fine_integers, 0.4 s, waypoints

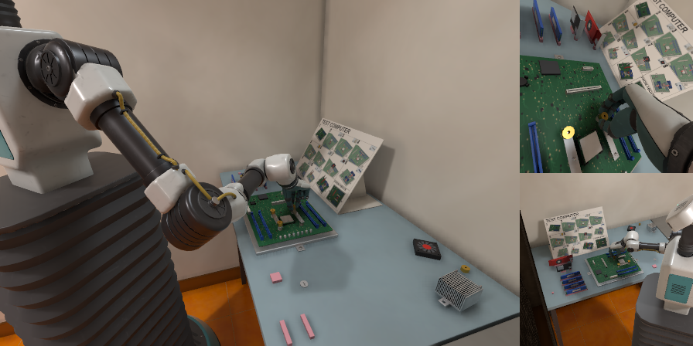R 415 -449 56, 3 0 -100, 99 -13 3, 8, tips 14 36 124, 24 58 125, 6 58 125, -9 40 58, -21 40 53. Base. Camera -276 -680 510, 81 42 -41, 43 -90 -6
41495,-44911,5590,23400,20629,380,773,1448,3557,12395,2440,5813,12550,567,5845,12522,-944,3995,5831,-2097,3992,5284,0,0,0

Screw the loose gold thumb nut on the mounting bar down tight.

41616,-44766,5748,29680,9237,202,0,1787,4933,11902,2227,4971,12266,550,5132,12195,-1042,4172,5631,-2095,4088,5143,-4,-4,-3
